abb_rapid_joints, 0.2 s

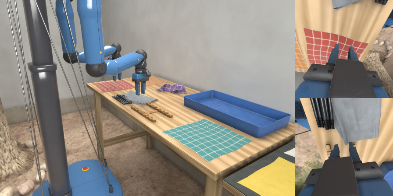R joints -17 -5 106 0 -101 -83, 389 -119 80, 0 0 -100, 98 18 0, 32. L joints 2 -6 109 0 -103 -93, 398 231 91, 0 1 -100, -100 0 0, 31. Torso joints 781. Base. Camera -265 -1200 478, 52 79 -32, 84 -54 1
T_ROB_R: MoveAbsJ [-17.2,-5.0,105.7,0.1,-100.9,-82.9], vmax, fine, tool0;
T_ROB_R: g_MoveTo 31.9;
T_ROB_L: MoveAbsJ [2.4,-5.9,108.6,-0.4,-102.5,-92.5], vmax, fine, tool0;
T_ROB_L: g_MoveTo 31.3;
Set_torso [781.1];
Set_base [0.0,0.0,0.0];

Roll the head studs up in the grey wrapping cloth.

T_ROB_R: MoveAbsJ [-17.5,-4.7,104.8,0.2,-100.4,-83.4], vmax, fine, tool0;
T_ROB_L: MoveAbsJ [-0.1,-6.0,108.3,-0.2,-102.4,-88.2], vmax, fine, tool0;
Set_base [0.1,0.1,0.0];
